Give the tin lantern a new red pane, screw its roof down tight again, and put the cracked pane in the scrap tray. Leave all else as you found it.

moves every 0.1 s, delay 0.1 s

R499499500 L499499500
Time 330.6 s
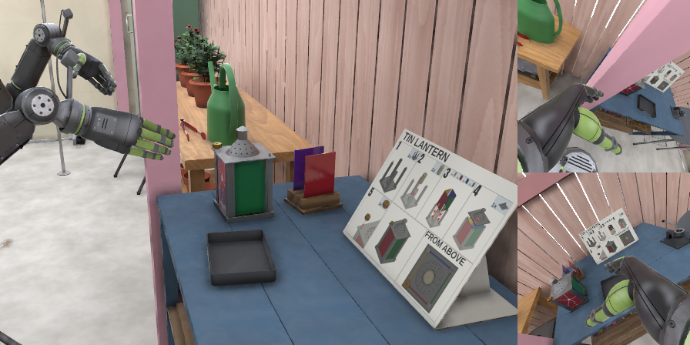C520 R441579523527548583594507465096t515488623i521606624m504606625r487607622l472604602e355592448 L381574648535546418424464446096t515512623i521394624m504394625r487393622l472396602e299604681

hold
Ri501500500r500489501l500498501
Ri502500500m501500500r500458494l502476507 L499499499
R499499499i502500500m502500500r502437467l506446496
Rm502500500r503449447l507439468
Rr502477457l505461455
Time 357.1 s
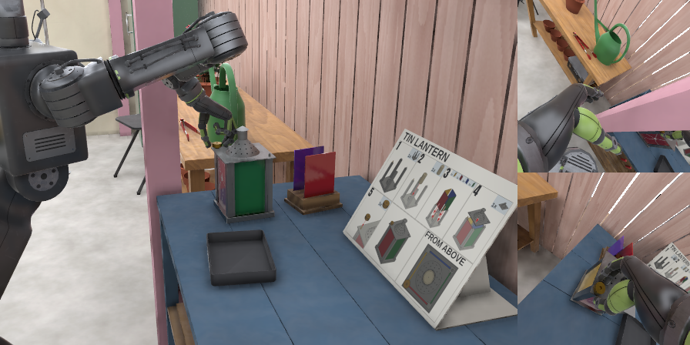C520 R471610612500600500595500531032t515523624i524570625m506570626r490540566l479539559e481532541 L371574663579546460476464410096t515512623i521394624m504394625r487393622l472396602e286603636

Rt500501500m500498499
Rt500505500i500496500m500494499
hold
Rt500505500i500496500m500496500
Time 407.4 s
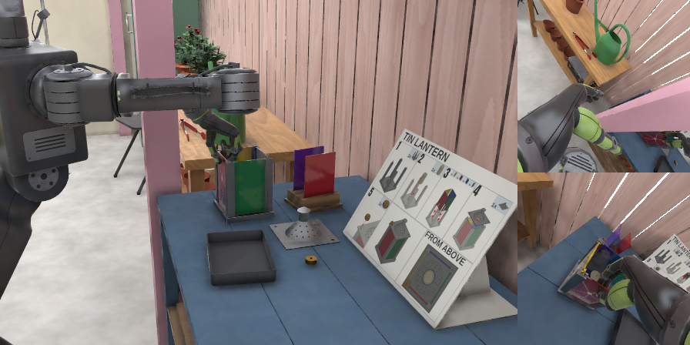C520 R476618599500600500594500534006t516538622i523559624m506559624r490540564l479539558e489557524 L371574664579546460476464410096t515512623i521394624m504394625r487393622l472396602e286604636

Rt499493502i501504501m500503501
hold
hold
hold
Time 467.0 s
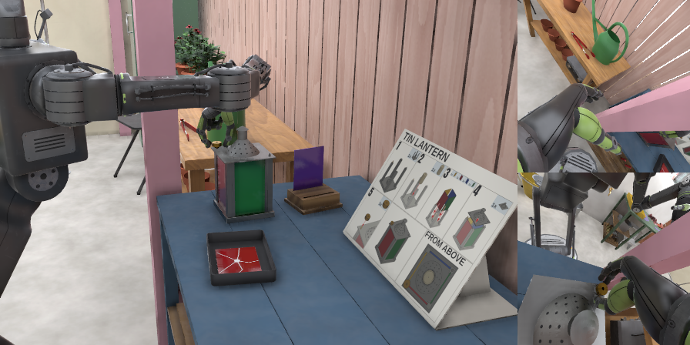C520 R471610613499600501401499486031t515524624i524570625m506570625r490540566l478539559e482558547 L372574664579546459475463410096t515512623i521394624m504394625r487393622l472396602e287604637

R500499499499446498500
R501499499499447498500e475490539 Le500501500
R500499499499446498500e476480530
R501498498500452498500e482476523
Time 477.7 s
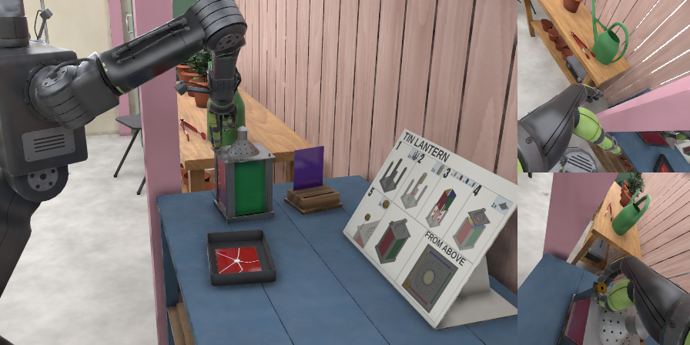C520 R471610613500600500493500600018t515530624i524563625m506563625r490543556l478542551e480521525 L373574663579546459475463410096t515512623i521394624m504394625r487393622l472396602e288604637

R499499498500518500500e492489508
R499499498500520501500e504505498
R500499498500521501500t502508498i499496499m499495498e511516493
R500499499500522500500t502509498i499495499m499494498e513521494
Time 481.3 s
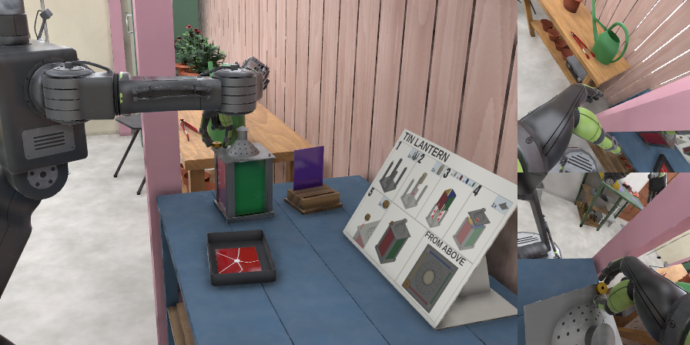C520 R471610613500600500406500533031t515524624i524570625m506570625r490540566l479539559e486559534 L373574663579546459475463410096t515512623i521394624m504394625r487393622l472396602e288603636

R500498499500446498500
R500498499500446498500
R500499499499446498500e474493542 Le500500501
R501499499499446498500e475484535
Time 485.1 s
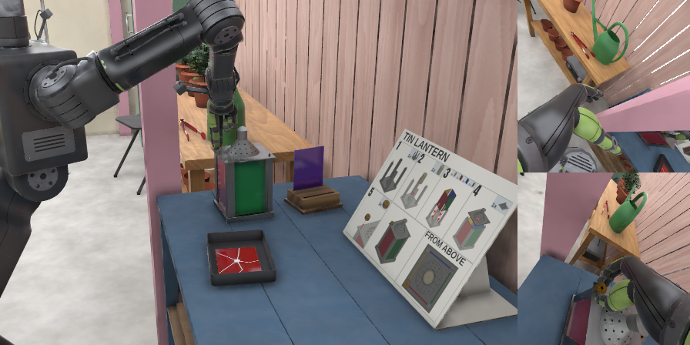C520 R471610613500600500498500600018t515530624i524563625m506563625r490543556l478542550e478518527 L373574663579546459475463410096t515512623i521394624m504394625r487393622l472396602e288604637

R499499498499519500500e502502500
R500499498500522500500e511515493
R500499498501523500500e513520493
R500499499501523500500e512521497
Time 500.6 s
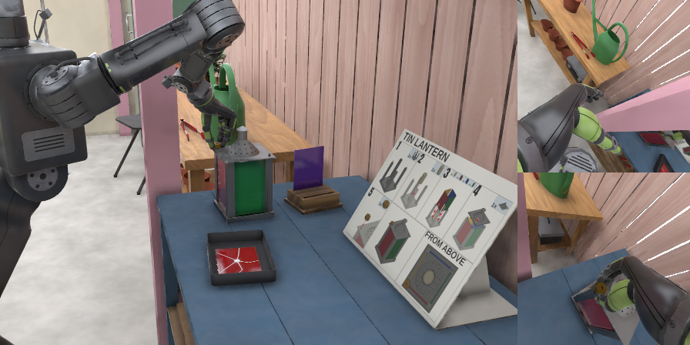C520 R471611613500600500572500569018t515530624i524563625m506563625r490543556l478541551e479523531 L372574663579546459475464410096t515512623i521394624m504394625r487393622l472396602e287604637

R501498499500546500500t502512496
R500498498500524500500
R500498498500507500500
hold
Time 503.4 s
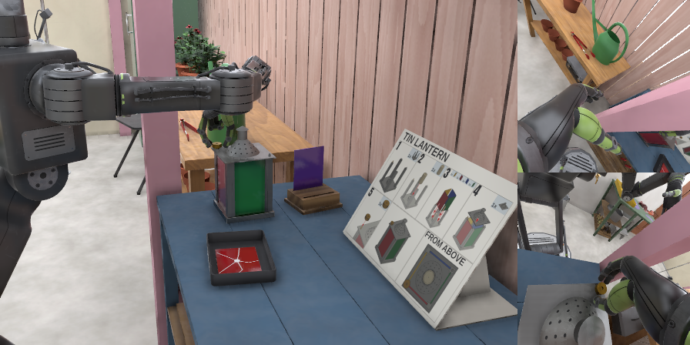C520 R471611613499600500400499502031t515524624i524569625m507571625r490540566l479539560e483559543 L372574664579546459475464410096t515512623i521394624m504394625r487393622l472396602e288604636

R500498499500446499500
R500498499499446498500
R500498499499446498500e474490537
R500498499500447498500e477477531
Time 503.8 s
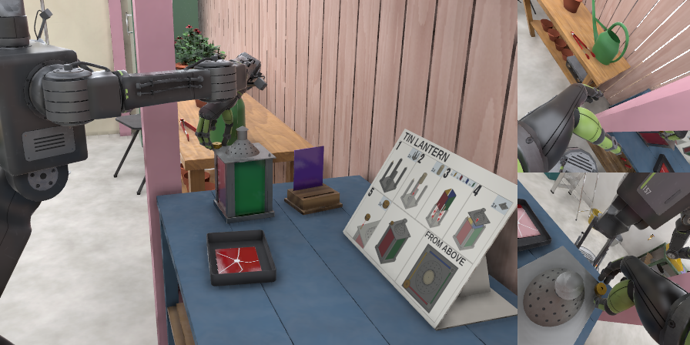C520 R470611613498600500422499438031t515524624i524569625m507571625r490540566l479539560e476558558 L372574664579546459475463410096t515512623i521394624m504394625r487393622l472396602e288604637

R501497499500456498500
R502498498499477498500e490488511
hold
hold
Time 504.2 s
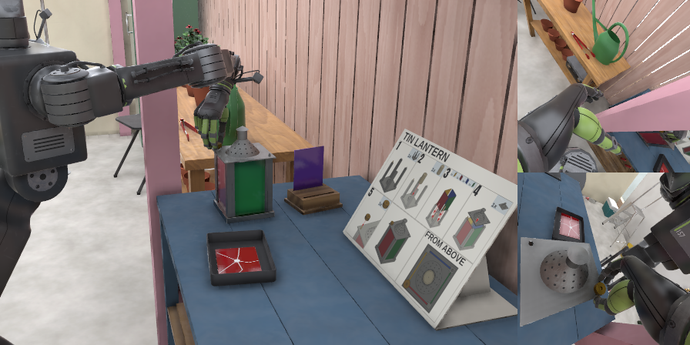C520 R470610613499600499461499408031t515524624i524569625m507571625r490540566l479539560e469551566 L372574663579546459475464410096t515512623i521394624m504394625r487393622l472396602e287604637

hold
hold
R499498499
R498498499
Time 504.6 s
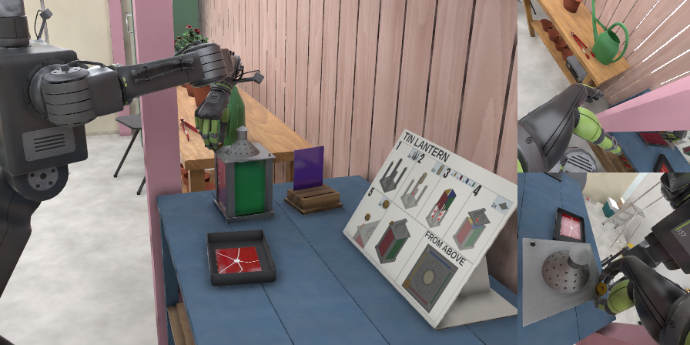C520 R471611613500600499461499408031t515524624i524569625m507571625r490540566l479539560e469550566 L372574663579546459475464410096t515512623i521394624m504394625r487393622l472396602e288604637

hold
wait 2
Rt500510500i500491500m500490500
Rt500504499i500499500m499498499
Rt500502500i500499500m500497500
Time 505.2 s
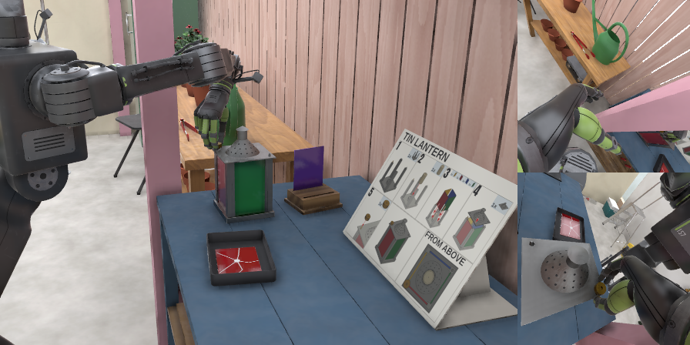C520 R470610613500600499461499408027t515525624i524568625m507569625r490540566l479539560e469550566 L372574663579546459475463410096t515512623i521394624m504394625r487393622l472396602e288604637

Rt500501500i499499500m500499500
Rt501509498i499494499m500494499r500500498l500500498
Rt502516495i499491498m499491497r500500497l501500497
Rt502518495i499491498m499492497
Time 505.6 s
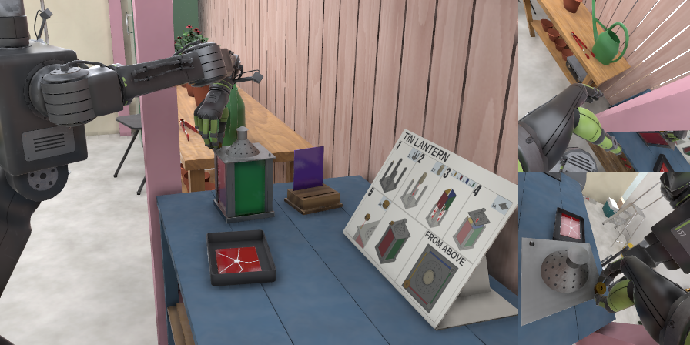C520 R470610613500600499461499408020t515529624i523565625m507564625r490540565l478539559e469550566 L372574663579546459475464410096t515512623i521394624m504394625r487393622l472396602e288604637

Rr500500497l501501497
R500499498501509500500i499491497r500500497
R500499498501527500500t502511497i499493498m500497499l501500498
R500499498500542500500r500501497l500500498
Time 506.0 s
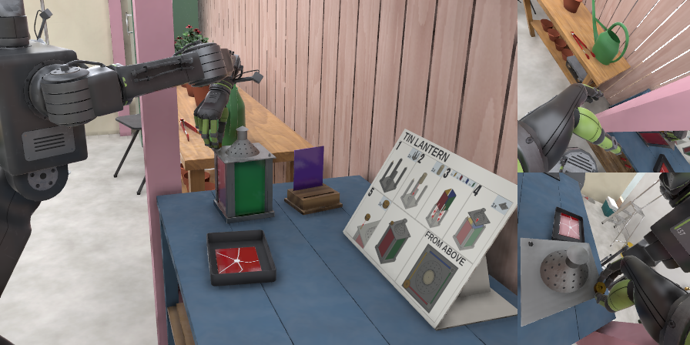C520 R470610613500600500452500412016t514531624i524564625m506562624r490540561l479540555e470551564 L372574664579546459475463410096t515512623i521394624m504394625r487393622l472396602e288604637

R500499497500548500500l500500498e517502478
R500499497501548500500t502514496i498493498m500496499r500501497l500500498
R499499497501548500500t503516495i498492498m500495498l500501498
R499499498501549501500t503517495m500494498r500501498e522498458
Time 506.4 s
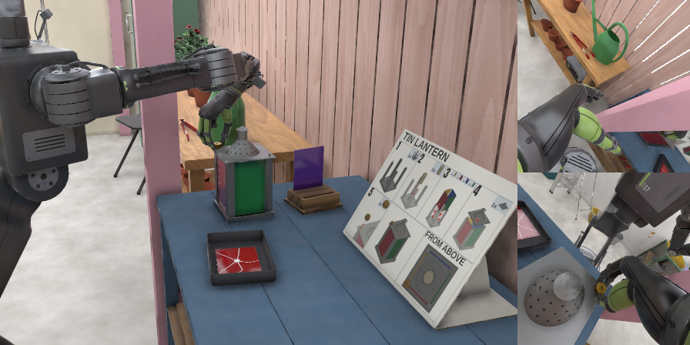C520 R471610613501600500411501455017t514530624i524563625m506562624r490541558l479540553e476552556 L373574663579546459475463410096t515512623i521394624m504394625r487393622l472396602e288604637

R499499498501548501500
R498498498501540501500r500501499l500501499
R498498498501521501500
hold
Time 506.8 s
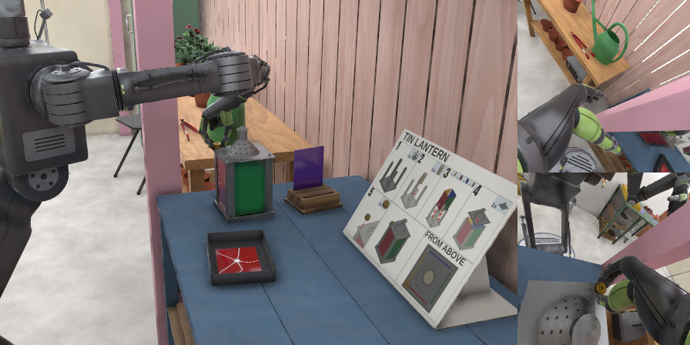C520 R471610613500600499403500524017t513530624i523563625m506562625r490542557l478541551e485551538 L373574663579546459474464410096t515512623i521394624m504394625r487393622l472396602e288604637

Rt506517494r500501499
hold
R498499499500504500500
R498499498500513500500e503496489
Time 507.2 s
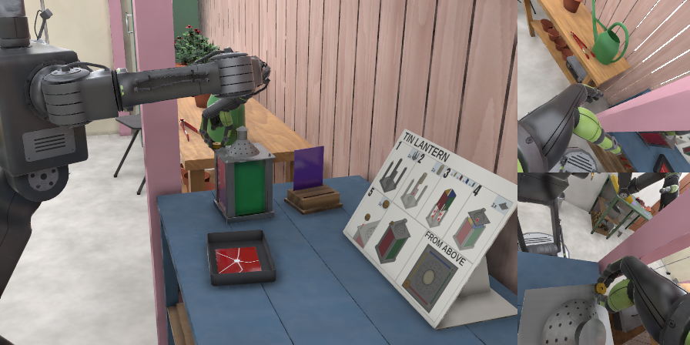C520 R471610613500600500403500526017t514530624i523563625m506562625r490543556l478542551e485551537 L373574664579546459475463410096t515512623i521394624m504394625r487393622l472396602e288604637

R499499498501521500500
R499499498501524500500
R498498498501524500500e503490480
R498498499500523500500
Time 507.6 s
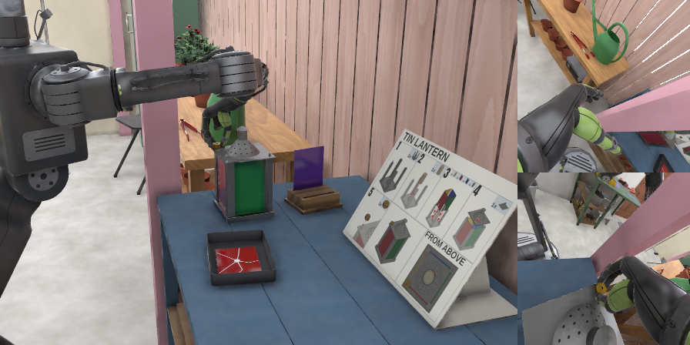C520 R471610613500600500416500554017t515530624i523563625m506562625r490543556l478542551e487548528 L372574663579546459474464410096t515512623i521394624m504394625r487393622l472396602e288604637

R498499499500524500500
R498498499501524500500
R498498499501524500500
R499499499500524500500e497479491
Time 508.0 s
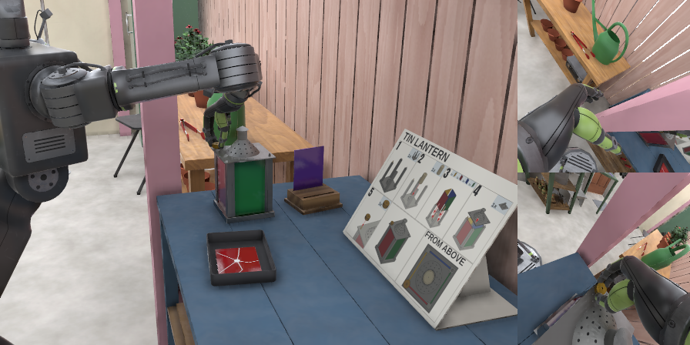C520 R471610613499600500440500580017t515531624i523563625m506562625r490543556l478542551e487543522 L373574663579546459474464410096t515512623i521394624m504394625r487393622l472396602e288604637

R498498499500524500500
R498498499501524499500
R499498499501524499500e492474500
R499498499500524500500e492477503
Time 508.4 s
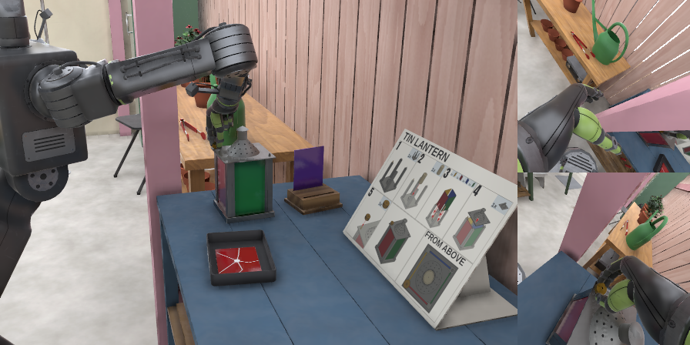C520 R471611613500600500468500595016t514531623i523563625m506562625r490543556l478542551e486535520 L373574663579546459475464410096t515512623i521394624m504394625r487393622l472396602e288604637

R499498499500524500500e492479505
R499499499500524500500e494485505
R499499499500524500500e499497502
R500499499500524500500e504510500
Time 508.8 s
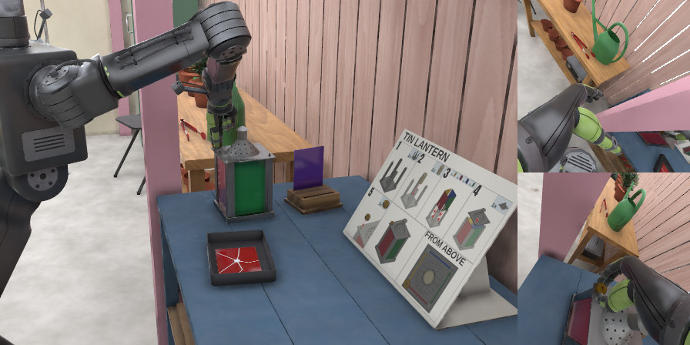C520 R471611613500600500502500600016t513531623i523562625m506563625r490543556l478542551e483527522 L372574663579546459475464410096t515512623i521394624m504394625r487393622l472396602e288604637

R501499499500525500500t506516495i499493497m500491496e505514501
R501498499501525500500
R501498499501525500500
R501498499500525500500t508516496
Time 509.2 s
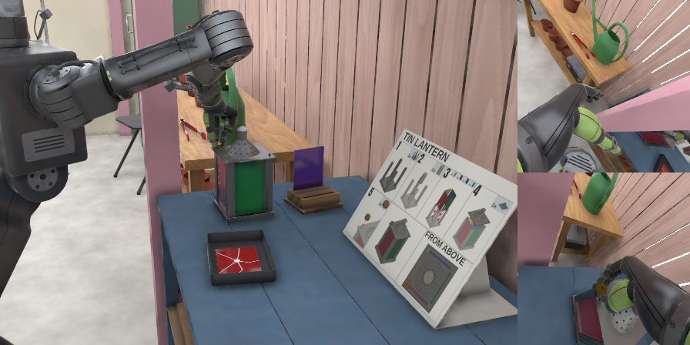C520 R470611613500600500541500591016t511531623i524562625m506564625r490543556l478542551e484531524 L372574663579546459475463410096t515512623i521394624m504394625r487393622l472396602e287604637

R500498499500525500500
R499499499500524500500t510516495i498491497m500494498e495496520
R499499499500520500500
R499499499500511500500
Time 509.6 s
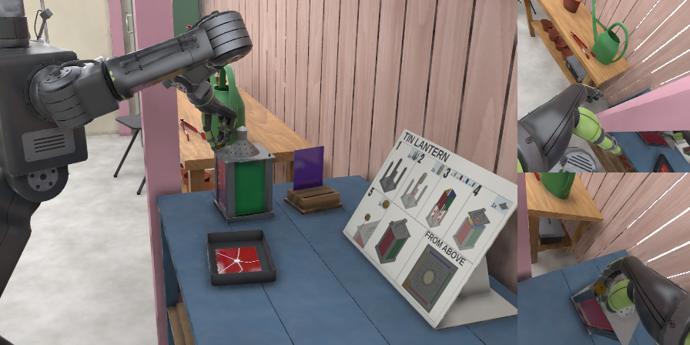C520 R471610613500600500570500572016t513531624i524562624m506562625r490543556l478542551e482530531 L372574663579546459475464410096t515512623i521394624m504394625r487393622l472396602e288604637

hold
R500499498500500500500
R500499498500499500500
hold
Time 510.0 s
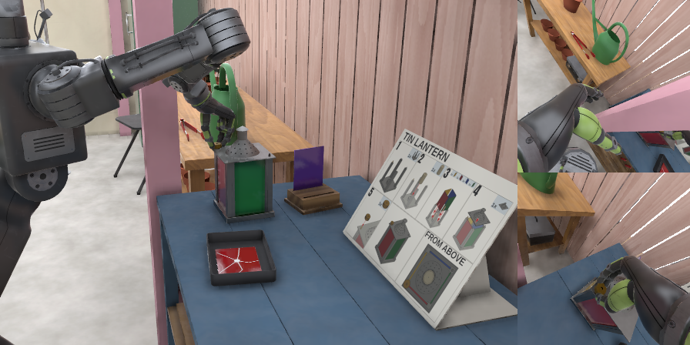C520 R471610613501600500574500568017t514531624i524562624m506563625r490543556l478542551e482530531 L372574663579546459475463410096t515512623i521394624m504394625r487393622l472396602e288604637

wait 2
Rt506514496i498494498m500494497
R500498498t503505499i499498499m500498499
Rt500499500i500501500m500501500
R501496498t500497500i500503500m500503500
R500488498t500495500i500504500m500504500
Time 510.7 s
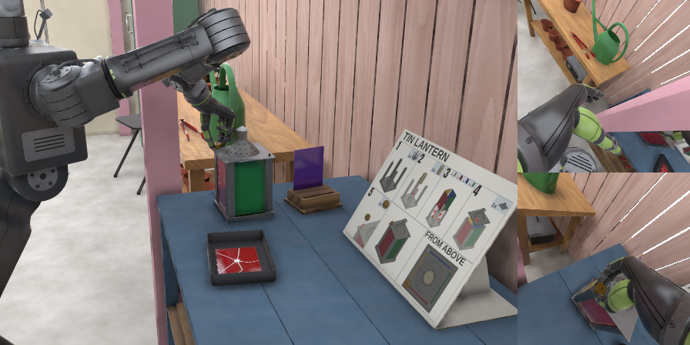C520 R471610613500600500573500568020t513529624i524564625m507565625r490543556l478542551e482530531 L372574664579546459475463410096t515512623i521394624m504394625r487393622l472396602e288604637

R499478497t501490500i500510500m500510500r500498503l500499501
R494471490503500498500t501492500m500508500r500498506l501498505
R489467481506500496500r500499504l500499504e496482477
R484463474508500496500r499501505l500499503
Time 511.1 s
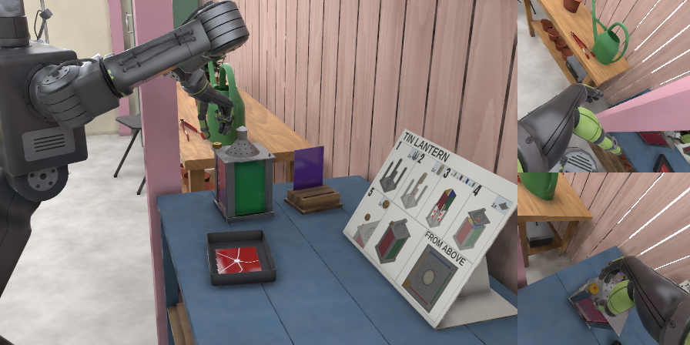C520 R469599609503600505573495568039t514520624i524574625m507574625r490541560l478540555e481524524 L372574664579546459474463410096t515512623i521394624m504394625r487393622l472396602e288604637

R483463472508500496500r500500505l501498503
R486471477506500496500i499500501r500499505
R491480485504500497500l501499502
R496490493502500499500l500500501
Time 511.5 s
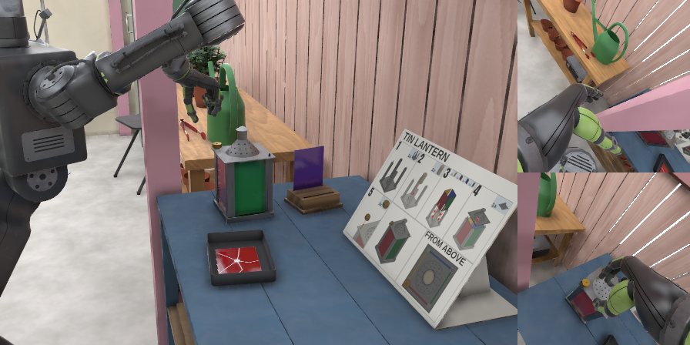C520 R463586600509599514572483567040t514519624i524575626m507574625r490540566l479538558e480519514 L372574663579546459474464410096t515512623i521394624m504394625r487393622l472396602e288604637

R499496497
R500499499l500501501
hold
Rl500501501
hold
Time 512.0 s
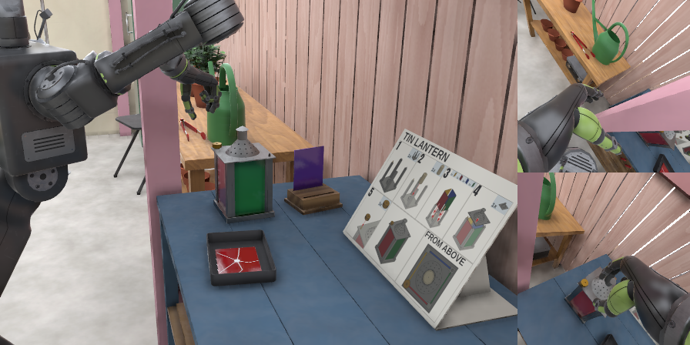C520 R463585600509599515573483567040t514519624i523574626m507574625r490540566l479539559e480519513 L372574663579546459475464410096t515512623i521394624m504394625r487393622l472396602e288604637

hold
R501500499
hold
hold
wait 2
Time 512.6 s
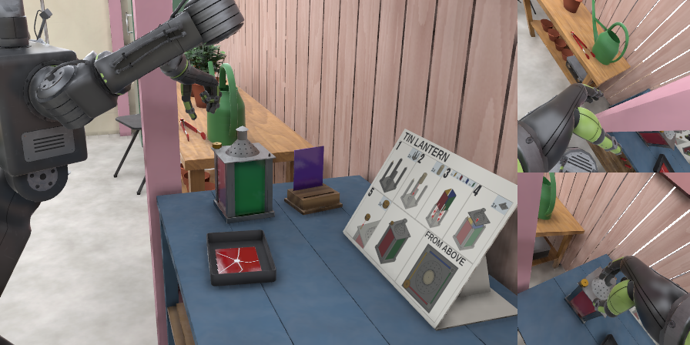C520 R463586600509599515573483567040t514519624i523574626m507574625r490540566l479539559e480519513 L372574663579546459475464410096t515512623i521394624m504394625r487393622l472396602e288604637

hold
hold
hold
hold
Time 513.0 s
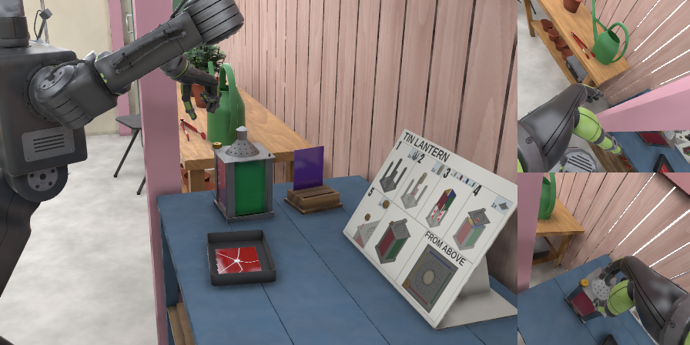C520 R463586600509599515573483567040t514519624i523574626m507574625r490540566l479539559e480519513 L372574663579546459475464410096t515512623i521394624m504394625r487393622l472396602e288604637

hold
hold
hold
hold
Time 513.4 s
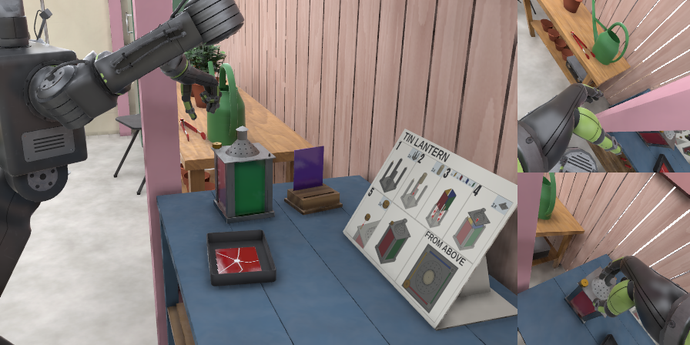C520 R463586600509599515573483567040t514519624i523574626m507574625r490540566l479539559e480519513 L372574663579546459475464410096t515512623i521394624m504394625r487393622l472396602e288604637

done
